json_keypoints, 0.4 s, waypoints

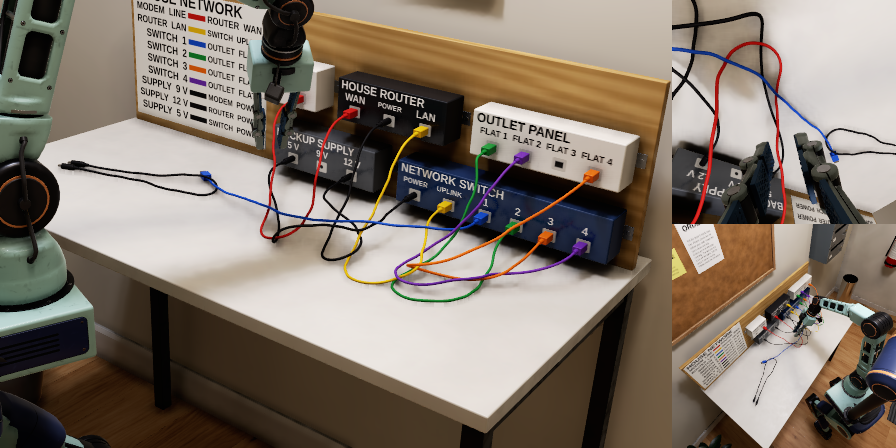R 497 115 972, 15 41 -90, -94 35 0, 26. Base. Camera -267 -1205 1492, 52 75 -41, 83 -55 4
{"arm": {"points": [478.3, 65.3, 1079.3, 518.1, 106.9, 971.6, 475.1, 122.8, 971.6]}, "base": [0.0, 0.0, 0.000]}

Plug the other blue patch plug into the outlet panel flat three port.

{"arm": {"points": [471.0, 200.5, 1057.8, 489.7, 254.2, 949.7, 443.9, 250.4, 949.6]}, "base": [0.1, -0.1, 0.000]}
